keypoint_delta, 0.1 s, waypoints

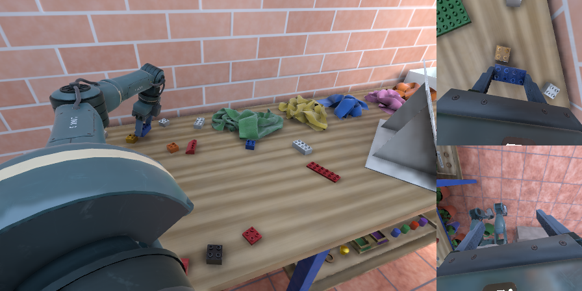R 420 168 -154, 0 100 0, 59 0 -81, 110. L -278 394 692, -34 94 8, 22 0 98, 62. Base. Head 54 34. Camera 445, 0 57 82, 100 0 0

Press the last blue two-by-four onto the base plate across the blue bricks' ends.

R500500500 L452490461481499474516499489 B500500500 E496500
